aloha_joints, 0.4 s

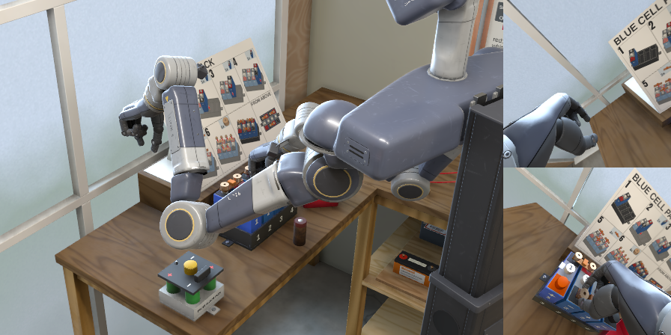R joints -6 34 -43 95 3 -89 35, 476 60 148, 0 0 -100, 96 28 0, 5, tips 15 33 125, 18 62 126, 7 45 70, -10 42 62, -22 41 56. L joints 45 63 -38 96 33 -105 24, 547 334 324, 0 0 -100, -97 -26 0, 14, tips 15 -26 125, 15 -67 125, 6 -44 74, -10 -40 66, -22 -39 59. Torso joints 632. Base. Camera -666 954 1085, 68 -51 -52, -60 -80 1
[0.788, 1.099, -0.668, 1.669, 0.580, -1.833, 0.426, 0.14, 0.015, -0.026, 0.125, 0.015, -0.067, 0.125, 0.006, -0.044, 0.074, -0.010, -0.040, 0.066, -0.022, -0.039, 0.059, -0.113, 0.595, -0.743, 1.656, 0.048, -1.553, 0.610, 0.06, 0.015, 0.033, 0.125, 0.018, 0.062, 0.126, 0.007, 0.045, 0.070, -0.010, 0.042, 0.062, -0.022, 0.041, 0.056, 0.632, 0.000, 0.000, 0.000]

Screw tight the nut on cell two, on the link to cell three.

[0.788, 1.099, -0.668, 1.670, 0.580, -1.834, 0.427, 0.14, 0.016, -0.026, 0.125, 0.015, -0.067, 0.125, 0.006, -0.044, 0.074, -0.010, -0.040, 0.066, -0.021, -0.039, 0.059, -0.114, 0.595, -0.744, 1.656, 0.048, -1.553, 0.610, 0.12, 0.018, 0.027, 0.124, 0.015, 0.067, 0.125, 0.007, 0.045, 0.070, -0.010, 0.042, 0.062, -0.021, 0.041, 0.056, 0.632, 0.000, 0.000, 0.001]
